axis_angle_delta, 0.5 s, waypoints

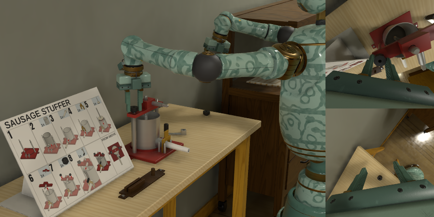R 629 -51 196, 23 13 -96, -39 -90 -21, 71. L 416 600 183, 0 1 -100, -43 -90 0, 30. Base. Camera -857 1685 727, 69 -66 -31, -69 -72 0

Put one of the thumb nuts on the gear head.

right position: 0.2 -0.1 0.0; rotation: -0.11 0.95 0.29 0.3
left position: 0.3 0.1 0.0; rotation: 0.00 0.00 -1.00 63.8; gripper: 2.0
base: 0.0 -0.1 0.0
